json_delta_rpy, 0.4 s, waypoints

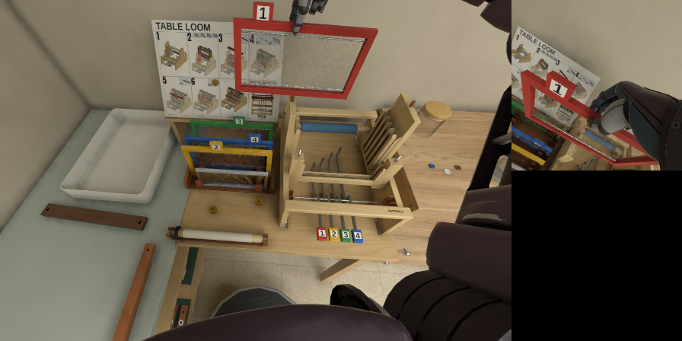R 603 -184 1280, 7 21 -98, 97 -26 1, 7, tips 12 30 104, 20 49 105, 6 50 105, -8 34 48, -18 34 44. Base. Head -10 56. Camera 122 -15 1486, 55 -9 -83, -17 -99 0

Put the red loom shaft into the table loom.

{"arm": {"position": {"x": -47.7, "y": -163.0, "z": -17.1}, "rotation": {"roll": -1.2, "pitch": 0.6, "yaw": 0.0}, "grip": 0.00, "thumb": {"thumb_x": 1.9, "thumb_y": 15.7, "thumb_z": -6.1}, "index": {"index_x": -1.8, "index_y": -6.4, "index_z": -2.4}, "middle": {"middle_x": -0.7, "middle_y": -6.6, "middle_z": -3.1}, "ring": {"ring_x": -0.1, "ring_y": -0.3, "ring_z": 0.5}, "little": {"little_x": 0.3, "little_y": 0.0, "little_z": 0.0}}}
